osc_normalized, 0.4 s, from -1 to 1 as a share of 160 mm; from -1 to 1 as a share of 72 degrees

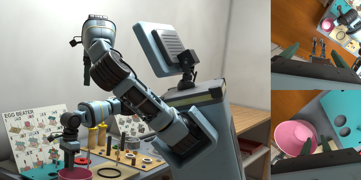R 553 -8 908, -5 5 -100, 77 -64 -7, 32. L 406 161 1332, 0 0 -100, 0 -100 0, 110. Base. Camera -104 1510 1544, 24 -96 -16, -96 -26 9

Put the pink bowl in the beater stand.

[-0.001, -0.001, -0.066, 0.000, 0.000, 0.000, 0.41, 0.000, 0.000, 0.000, 0.000, 0.000, 0.000, -1.00, 0.000, 0.000, 0.000]
